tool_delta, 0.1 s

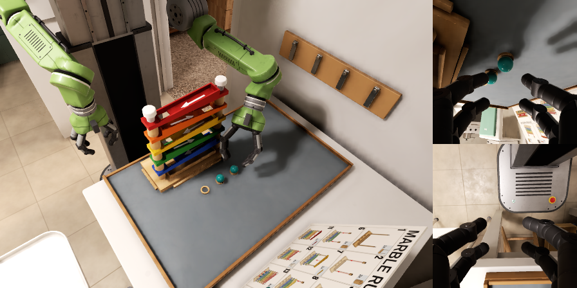R -323 642 533, -5 100 7, 78 0 62, 44, tips 18 -30 147, 18 30 147, -18 30 147, -18 -30 147. L 94 615 470, -24 77 -59, 93 1 -37, 40, tips 19 28 147, 18 -28 147, -18 -28 147, -18 27 147. Base. Camera 1446, 4 76 65, 100 -6 0

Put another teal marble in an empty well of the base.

R500500500500500500501t500500500i500500500m500500500r500500500 L501499513500499501501t500500500i500500500m500500500r500500500 B500500500
